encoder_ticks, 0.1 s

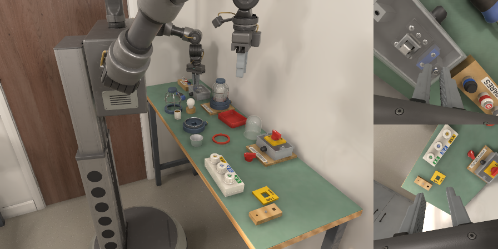R joints 154 37 -128 115 -78 46 4, 421 -310 1299, 0 0 -100, 48 88 0, 32. L joints 79 72 -96 88 -74 -3 153, 435 571 914, 0 0 -100, -73 68 0, 14. Torso joints 811. Base. Camera 151 -1085 1585, 11 86 -50, 99 -14 -2
3805,2472,596,3356,1166,2572,2097,32,2949,2867,959,3054,1209,2016,3792,14,811,0,0,2048

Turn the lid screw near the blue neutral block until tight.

3805,2472,595,3355,1166,2572,2097,32,2949,2866,958,3053,1209,2017,3792,0,811,0,0,2048
